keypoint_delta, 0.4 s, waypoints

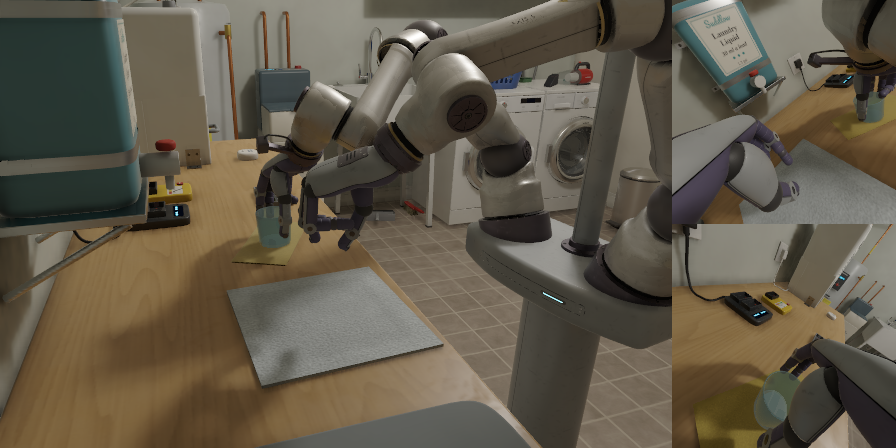R -114 352 910, -11 99 -6, -45 1 89, 85, tips 17 0 137, 27 102 138, 5 102 138, -11 30 86. L -8 279 655, -12 98 17, 99 13 -2, 6, tips 17 -31 137, 24 -71 138, 5 -36 99, -11 -31 88. Camera 398, 0 37 93, 100 0 0

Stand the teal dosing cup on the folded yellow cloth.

R500495501503500495499500503t500500500i500500500m500500500r500500502 L500500500504501500495499500t500500499i500500499m500499499r500500499
